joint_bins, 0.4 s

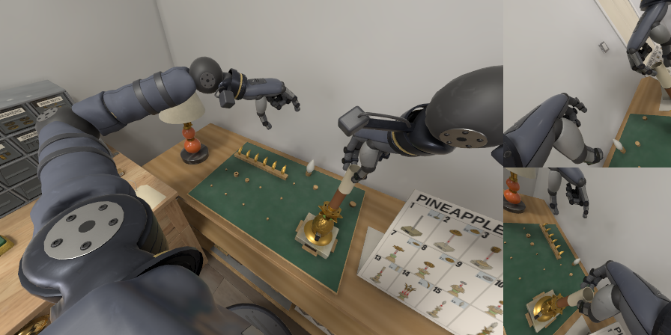R joints 102 20 -78 112 74 -83 59, 456 47 337, 2 -3 -100, 83 55 0, 21, tips 15 28 124, 24 63 126, 6 65 125, -10 43 56, -22 42 51. L joints 84 85 -69 119 100 -37 -3, 519 269 361, 40 -30 -86, -69 52 -50, 50, tips 15 -2 124, 15 -92 126, 7 -43 74, -10 -40 66, -21 -39 59. Torso joints 659. Base. Camera 113 51 613, 55 44 -71, 63 -78 0

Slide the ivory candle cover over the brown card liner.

132 123 124 128 123 119 152 14 128 128 128 128 128 128 128 128 128 128 128 128 128 128 128 128 128 128 128 128 128 128 135 128 128 128 128 128 128 128 128 128 128 128 128 128 128 128 127 128 128 128
